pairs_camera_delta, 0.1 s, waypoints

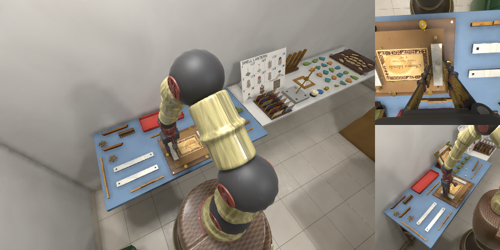R -91 139 940, 0 58 81, -90 35 -25, 27. Base. Camera 899, 0 -58 -81

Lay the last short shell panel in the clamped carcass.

position x=+0 y=+2 z=+5 grip=-27 | base forward=+0 left=+0 turn_left=+0.0
